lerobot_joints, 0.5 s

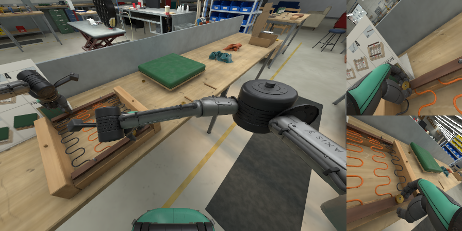R joints 92 0 -94 101 44 -94 99, 418 152 82, 3 0 -100, 100 2 3, 34, tips 15 23 124, 24 71 125, 6 71 125, -10 40 66, -21 39 59. L joints 110 75 -113 94 53 -70 83, 546 504 80, 0 3 -100, -60 -80 -3, 15, tips 20 -32 124, 24 -63 125, 5 -61 125, -10 -42 56, -22 -42 51. Torso joints 217. Base. Head 0 38. Camera 153 0 466, 68 0 -73, 0 -100 0
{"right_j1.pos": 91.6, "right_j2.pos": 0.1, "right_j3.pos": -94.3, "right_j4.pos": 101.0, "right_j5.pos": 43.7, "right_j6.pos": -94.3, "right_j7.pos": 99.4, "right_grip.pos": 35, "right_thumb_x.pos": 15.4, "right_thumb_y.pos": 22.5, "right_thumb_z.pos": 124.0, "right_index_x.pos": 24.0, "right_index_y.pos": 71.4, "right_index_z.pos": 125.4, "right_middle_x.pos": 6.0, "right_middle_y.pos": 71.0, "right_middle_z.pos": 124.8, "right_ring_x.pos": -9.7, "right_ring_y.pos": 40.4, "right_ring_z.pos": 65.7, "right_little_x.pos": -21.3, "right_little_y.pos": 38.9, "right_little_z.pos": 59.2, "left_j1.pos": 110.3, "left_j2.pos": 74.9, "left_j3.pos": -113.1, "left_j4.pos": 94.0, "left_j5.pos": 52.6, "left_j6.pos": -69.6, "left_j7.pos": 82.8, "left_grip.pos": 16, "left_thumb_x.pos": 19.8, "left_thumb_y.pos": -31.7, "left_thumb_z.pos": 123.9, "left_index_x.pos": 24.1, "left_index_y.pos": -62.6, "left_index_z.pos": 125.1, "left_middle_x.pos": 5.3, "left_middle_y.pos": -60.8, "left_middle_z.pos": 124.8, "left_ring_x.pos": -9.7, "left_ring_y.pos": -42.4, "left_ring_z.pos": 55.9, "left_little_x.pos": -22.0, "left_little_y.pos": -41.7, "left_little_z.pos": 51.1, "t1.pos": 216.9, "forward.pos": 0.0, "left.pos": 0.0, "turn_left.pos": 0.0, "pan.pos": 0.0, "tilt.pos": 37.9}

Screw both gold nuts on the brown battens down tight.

{"right_j1.pos": 91.7, "right_j2.pos": 0.0, "right_j3.pos": -94.3, "right_j4.pos": 100.9, "right_j5.pos": 43.7, "right_j6.pos": -94.4, "right_j7.pos": 99.4, "right_grip.pos": 35, "right_thumb_x.pos": 15.4, "right_thumb_y.pos": 22.8, "right_thumb_z.pos": 124.0, "right_index_x.pos": 24.1, "right_index_y.pos": 71.8, "right_index_z.pos": 125.5, "right_middle_x.pos": 5.9, "right_middle_y.pos": 71.1, "right_middle_z.pos": 124.8, "right_ring_x.pos": -9.7, "right_ring_y.pos": 40.4, "right_ring_z.pos": 65.9, "right_little_x.pos": -21.0, "right_little_y.pos": 38.9, "right_little_z.pos": 59.2, "left_j1.pos": 110.0, "left_j2.pos": 78.0, "left_j3.pos": -112.4, "left_j4.pos": 95.1, "left_j5.pos": 53.6, "left_j6.pos": -62.4, "left_j7.pos": 72.1, "left_grip.pos": 0, "left_thumb_x.pos": 11.7, "left_thumb_y.pos": -56.7, "left_thumb_z.pos": 113.9, "left_index_x.pos": 21.7, "left_index_y.pos": -49.1, "left_index_z.pos": 120.2, "left_middle_x.pos": 6.1, "left_middle_y.pos": -49.8, "left_middle_z.pos": 119.5, "left_ring_x.pos": -10.7, "left_ring_y.pos": -43.4, "left_ring_z.pos": 55.9, "left_little_x.pos": -21.4, "left_little_y.pos": -41.0, "left_little_z.pos": 51.4, "t1.pos": 216.9, "forward.pos": 0.1, "left.pos": 0.0, "turn_left.pos": 0.0, "pan.pos": 0.0, "tilt.pos": 37.9}
